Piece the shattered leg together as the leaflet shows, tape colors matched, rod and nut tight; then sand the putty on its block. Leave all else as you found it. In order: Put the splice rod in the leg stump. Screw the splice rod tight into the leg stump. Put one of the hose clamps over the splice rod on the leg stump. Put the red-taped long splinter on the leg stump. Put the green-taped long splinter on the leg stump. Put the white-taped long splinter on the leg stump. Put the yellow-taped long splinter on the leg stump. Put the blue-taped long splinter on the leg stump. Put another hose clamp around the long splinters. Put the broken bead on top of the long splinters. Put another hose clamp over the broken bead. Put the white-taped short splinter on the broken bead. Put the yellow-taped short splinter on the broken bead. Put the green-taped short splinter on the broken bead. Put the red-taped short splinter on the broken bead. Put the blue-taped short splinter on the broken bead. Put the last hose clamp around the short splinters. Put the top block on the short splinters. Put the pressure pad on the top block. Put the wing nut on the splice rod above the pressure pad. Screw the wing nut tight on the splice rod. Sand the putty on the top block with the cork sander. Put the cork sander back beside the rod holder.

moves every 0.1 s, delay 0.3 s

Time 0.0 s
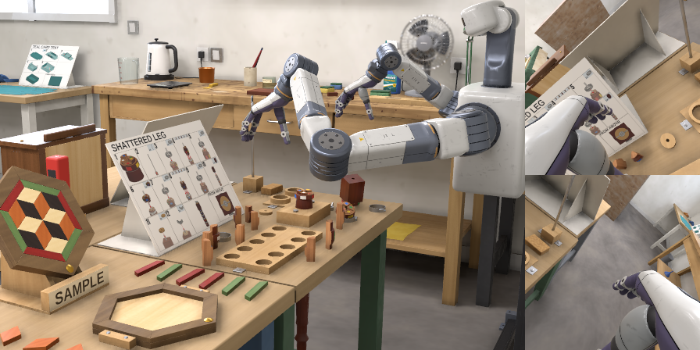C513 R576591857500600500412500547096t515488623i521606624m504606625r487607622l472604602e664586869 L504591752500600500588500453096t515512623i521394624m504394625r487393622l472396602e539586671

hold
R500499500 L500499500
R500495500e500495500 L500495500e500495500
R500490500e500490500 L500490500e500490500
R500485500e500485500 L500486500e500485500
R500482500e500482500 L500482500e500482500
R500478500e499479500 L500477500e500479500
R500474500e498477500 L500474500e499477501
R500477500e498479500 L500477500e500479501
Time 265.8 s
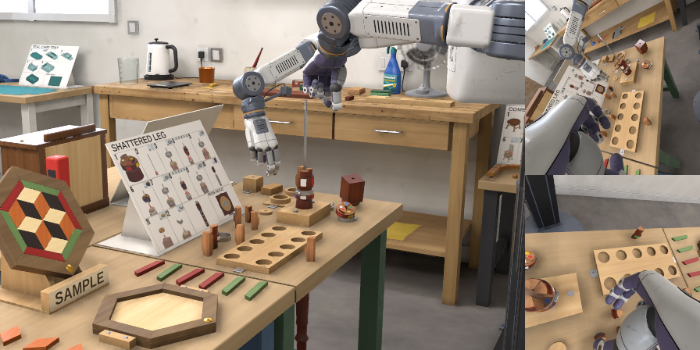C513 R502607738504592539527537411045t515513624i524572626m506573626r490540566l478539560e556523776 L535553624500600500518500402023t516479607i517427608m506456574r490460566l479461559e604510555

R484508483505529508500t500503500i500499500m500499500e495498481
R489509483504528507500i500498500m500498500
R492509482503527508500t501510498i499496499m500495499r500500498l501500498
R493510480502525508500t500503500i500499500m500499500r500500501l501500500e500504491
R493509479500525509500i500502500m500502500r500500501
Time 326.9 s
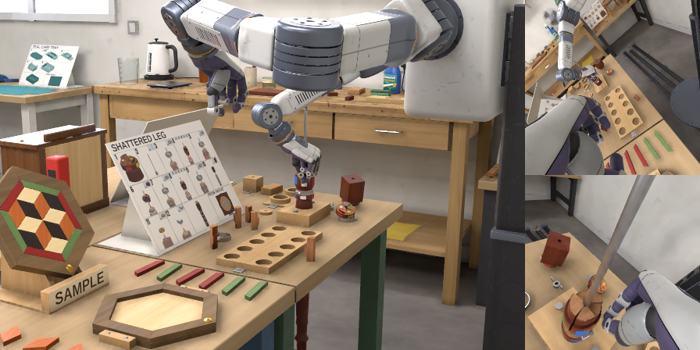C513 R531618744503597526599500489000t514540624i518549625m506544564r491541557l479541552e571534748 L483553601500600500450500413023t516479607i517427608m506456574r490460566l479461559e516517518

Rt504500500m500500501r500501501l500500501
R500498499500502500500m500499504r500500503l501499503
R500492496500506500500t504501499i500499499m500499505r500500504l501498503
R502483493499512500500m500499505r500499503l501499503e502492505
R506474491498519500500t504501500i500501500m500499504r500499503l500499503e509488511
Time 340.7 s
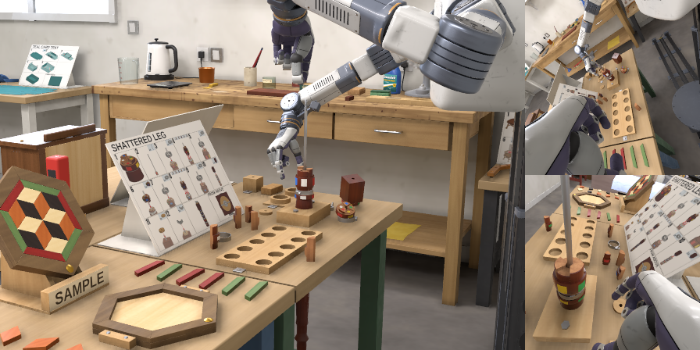C513 R523622778526591469424500435045t515506625i516588625m506543574r491540566l479539560e593536794 L518536591500600500484500401023t516479607i517427608m506456574r490460566l479461559e573517526

R512517511499513500500e518512499
R507516507499506500500e507513496
R503515503e501513495
R500511500e499510495
hold
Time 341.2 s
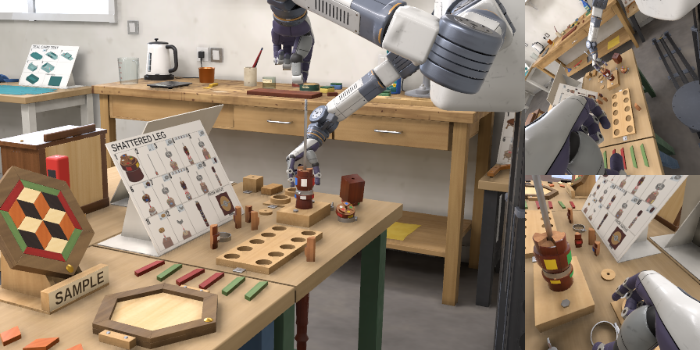C513 R532632788514589457405500469043t515507624i515587625m506543574r491540566l479539560e607539796 L518536591500600500484500401023t516479607i517427608m506456574r490460566l479461559e573517526

hold
R500500500
hold
hold
R500492500501499500500
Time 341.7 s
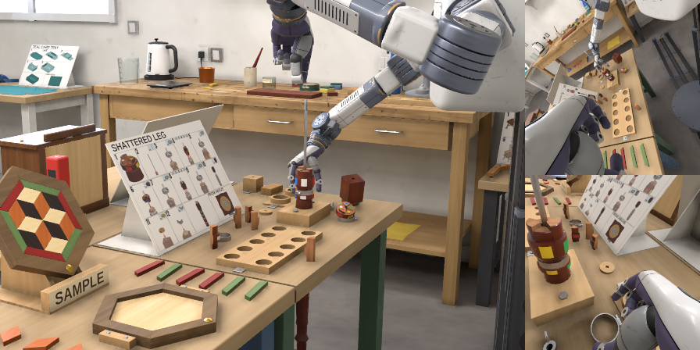C513 R533636789513589456404500471043t515507624i515587625m506543574r491540566l479539560e607544794 L518536591500600500484500401023t516479607i517427608m506456574r490460566l479461559e573517526

R501481499503498501500e512488507
R503468498505496502500
R508458495506494502500
R515452492506493503500
R523451488506492503500
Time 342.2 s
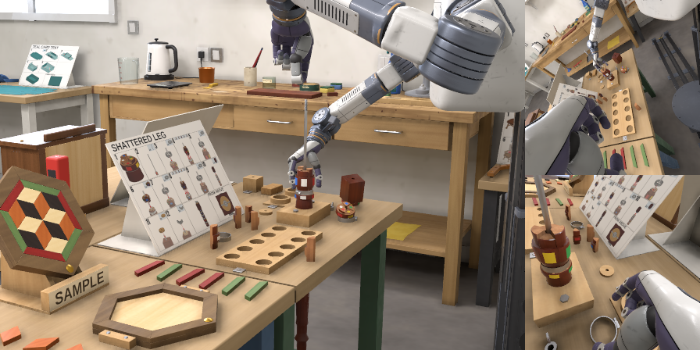C513 R533631788513590459405500469043t515507624i515587625m506543574r491540566l479539560e609541796 L518536591500600500484500401023t516479607i517427608m506456574r490460566l479461559e573517526

R528452485507492503500
R529453484507492503500
R529453484506492503500
R529453484506492503500e529450494
R529454485506492504500e530453490 Le501498500
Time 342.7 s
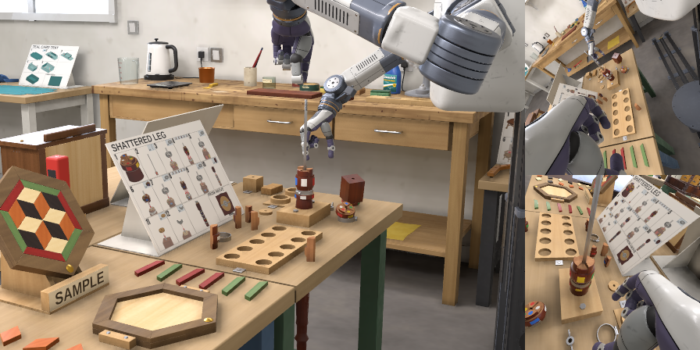C513 R545605783513596475411500455043t515507624i515587625m506543574r491540566l479539560e626513802 L518536591500600500484500401023t516479607i517427608m506456574r490460566l479461559e573517526

R530453485505492504500
R530453485505492504500
R530454484506492504500
R528456485505493504500
R526459486505493503500
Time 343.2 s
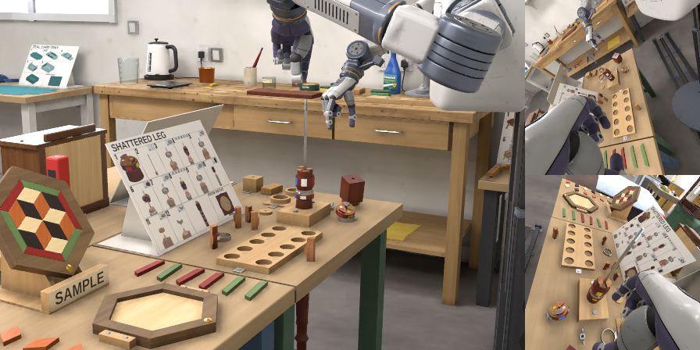C513 R558583776509599486417500444043t515507624i515587625m506543574r491540566l479539560e638492798 L518536591500600500484500401023t516479607i517427608m506456574r490460566l479461559e573517526

R523464488504494503500
R520469491503495503500
R516475493502496503500
R513480494502496502500e523500484
R509486495502497501500e519506490
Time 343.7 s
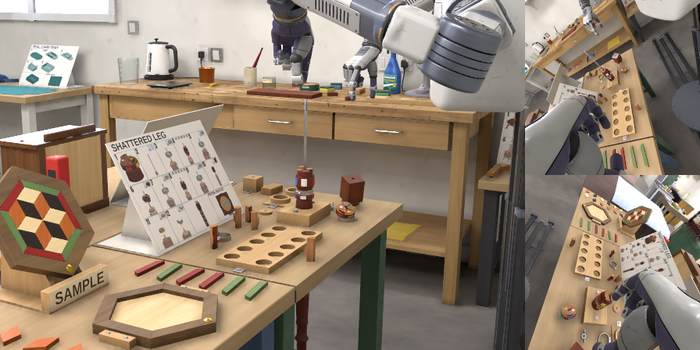C513 R572561769503600497424500435043t515507624i515587625m506543574r491540566l479539560e656475785 L518536591500600500484500401023t516479607i517427608m506456574r490460566l479461559e573517526

R507490497501498501500e514507493
R504494499e507503496
Re502502499
hold
R499501500
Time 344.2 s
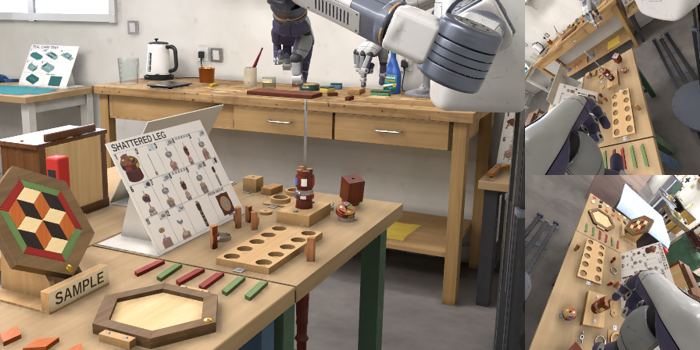C513 R577553767500600500428500431043t515507624i515587625m506543574r491540566l479539560e667474777 L518536591500600500484500401023t516479607i517427608m506456574r490460566l479461559e573517526

hold
B501504500
B505514500
B511528500
B515541500
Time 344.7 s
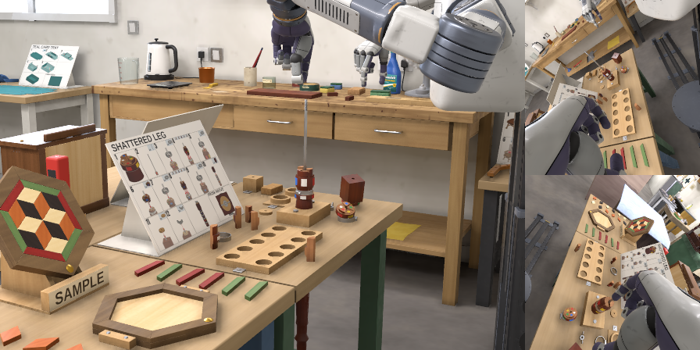C513 R577553767500600500428500431043t515507624i515587625m506543574r491540566l479539560e668475777 L518536591500600500484500401023t516479607i517427608m506456574r490460566l479461559e573517526

B518549500
B519551500
B517548500
B514539500
B510525500
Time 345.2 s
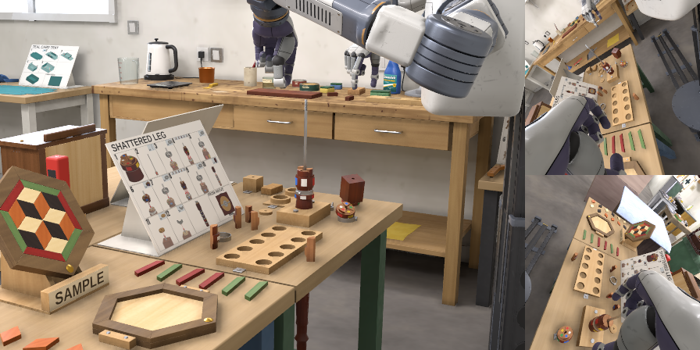C513 R567553748500600500428500431043t515507624i515587625m506543574r491540566l479539560e659475761 L508537572500600500484500401023t516479607i517427608m506456574r490460566l479461559e565517511

B504510499
B500501492
B499498478
B499499461
B500500447
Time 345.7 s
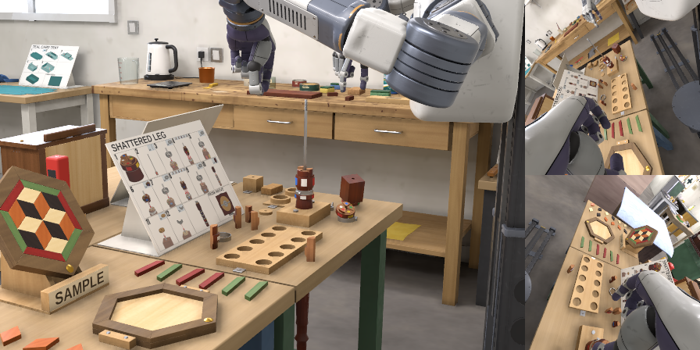C513 R560553733500600500428500431043t515507624i515587625m506543574r491540566l479539560e650475744 L499537558500600500483500401023t516479607i517427608m506456574r490460566l479461559e555517493

B501501439
B500501435
B500500437
B500500443
B500500456
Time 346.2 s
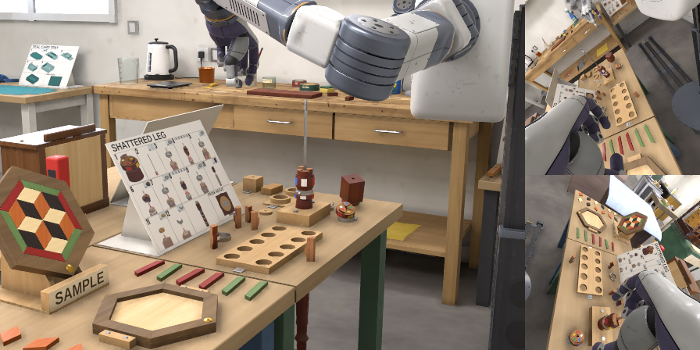C513 R583553742500600500415500447043t515507624i515587625m506543574r491540566l479539560e674475734 L489537582500600500464500407023t516479607i517427608m506456574r490460566l479461559e530517508

B500500470
B500500487
hold
hold
hold
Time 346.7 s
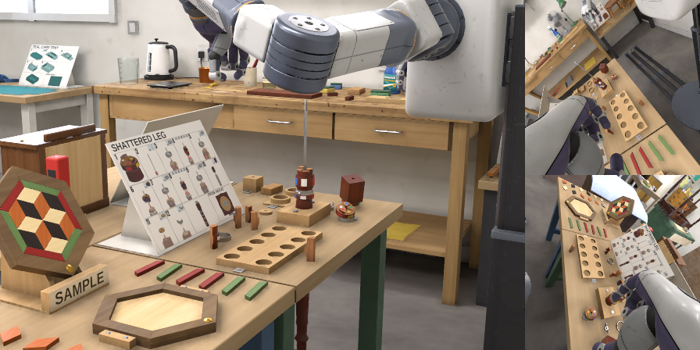C513 R601553746499600500408499460043t515507624i515587625m506543574r491540566l479539560e689475724 L484536601500600500450500413023t516479607i517427608m506456574r490460566l479461559e514517521

hold
hold
hold
hold
R493500498 L500508500
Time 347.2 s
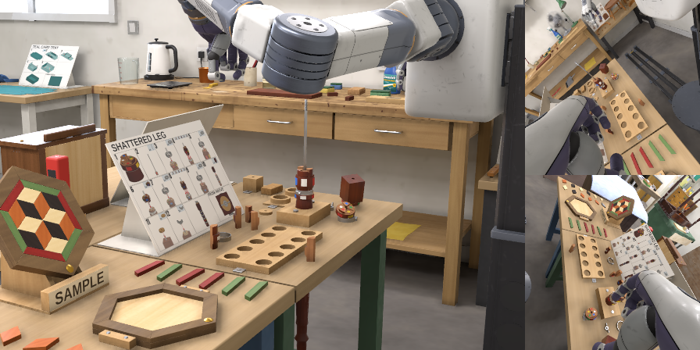C513 R601553745500600500408500460043t515507624i515587625m506543574r491540566l479539560e689475724 L484536601500600500450500413023t516479607i517427608m506456574r490460566l479461559e513517521

R485500495 L500516500
R473500492 L500524500
R464500489 L499528500
R457500487 L499527500
R455500486e468500535 L500522500
R457500486 L500515500
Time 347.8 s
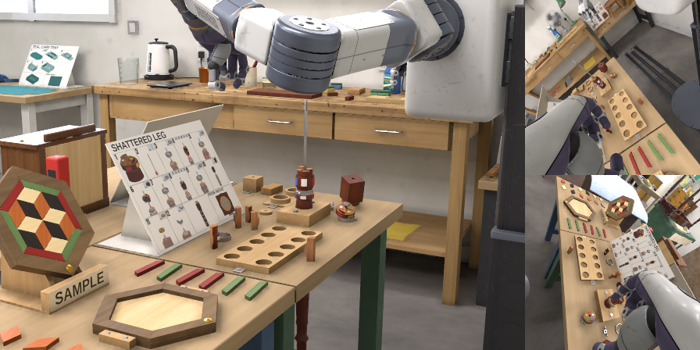C513 R595553744500600500408500460043t515507624i515587625m506543574r491540566l479539560e686475728 L484542601500600500451500413023t516479607i517427608m506456574r490460566l479461559e515517520

R461500488 L500510500
R466500490
R471500491
R477500493e479506516
R481500494
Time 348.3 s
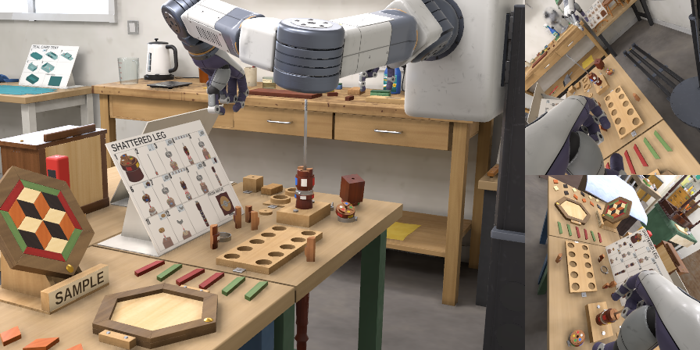C513 R573553737500600500408500460043t515507624i515587625m506543574r491540566l479539560e670476746 L484552601500600500450500413023t516479607i517427608m506456574r490460566l479461559e517517518

R486500496
R490500497499500501500
R491504496495501503500
R489509493490502505500
R482515486483503508500
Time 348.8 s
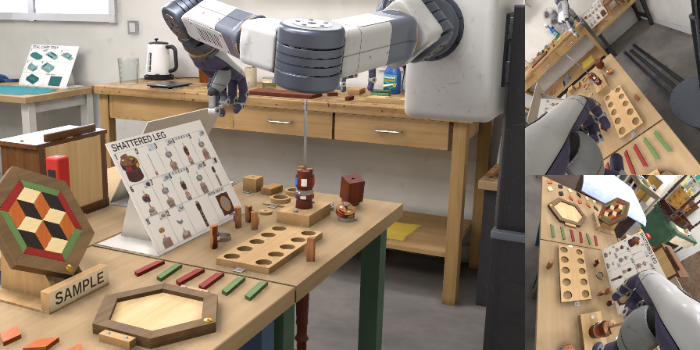C513 R561553733500600500408500460043t515507624i515587625m506543574r491540566l479539560e660479754 L484553601500600500450500413023t516479607i517427608m506456574r490460566l479461559e517517518

R476519480479503509500
R476518479480502508500
R479514481484501506500e497594503
R481511482487501505500
R476514478486500504500
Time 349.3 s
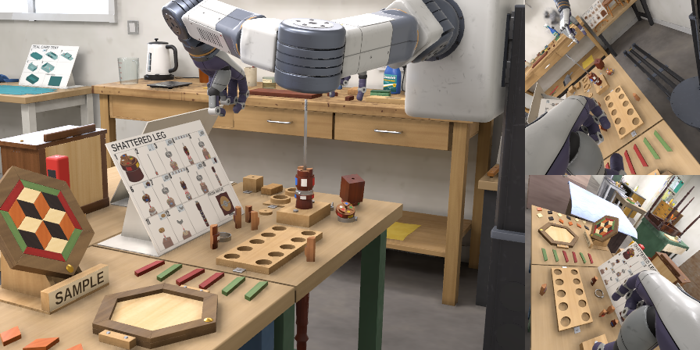C513 R553558727490597478408483465043t515507624i515587625m506543574r491540566l479539560e658498761 L484553601500600500450500413023t516479607i517427608m506456574r490460566l479461559e517517518

R470521474484500503500
R465526473483500501500
R465530475485500499500
R467533476487500497500
R470534476490500496500
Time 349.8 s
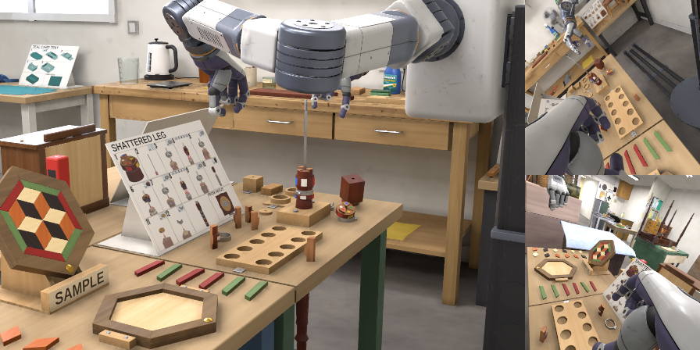C513 R540566715482586452410466474043t515507624i515587625m506543574r491540566l479539560e650540759 L484553601500600500450500413023t516479607i517427608m506456574r490460566l479461559e517518518

R471535475492500495500
R472536475494500494500
R472537476495500494500
R472537476497500494500
R471538478499500493500
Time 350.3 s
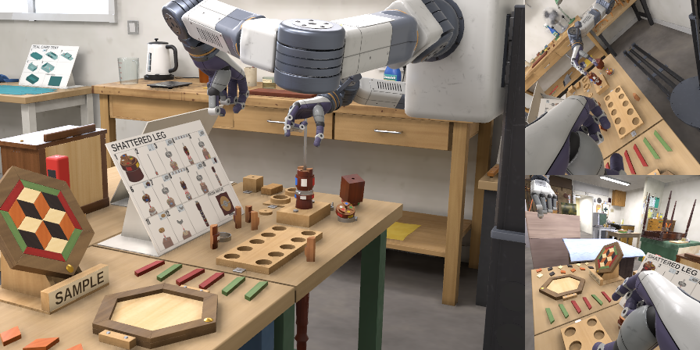C513 R524583701487574434408466481043t515507624i515587625m506543574r491540566l479539560e632564750 L484553601500600500450500413023t516479607i517427608m506456574r490460566l479461559e517518518

R471538482500500493500
R469538488502501493500
R466538495504503493500
R464535504506504493500
R464533511508505494500
